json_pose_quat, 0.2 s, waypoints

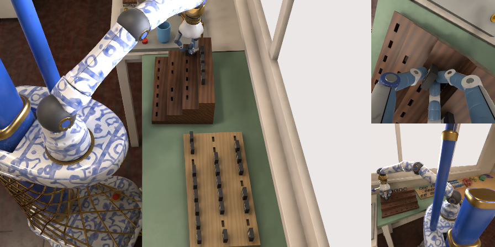R 277 563 121, -9 0 -100, 94 33 -9, 12, tips 0 -19 147, 8 8 144, -8 8 144. Base. Camera 638 -535 1218, -19 55 -81, 94 33 1
{"arm": {"position": [0.277, 0.563, 0.121], "rotation": [0.037, -0.577, -0.816, 0.029], "gripper": 0.012, "thumb": [0.000, -0.019, 0.147], "index": [0.008, 0.008, 0.144], "middle": [-0.008, 0.008, 0.144]}, "base": [0.000, 0.000, 0.000]}

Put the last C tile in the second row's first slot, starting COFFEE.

{"arm": {"position": [0.277, 0.562, 0.136], "gripper": 0.026, "thumb": [0.000, -0.024, 0.147], "index": [0.017, 0.011, 0.146], "middle": [-0.018, 0.012, 0.146]}}
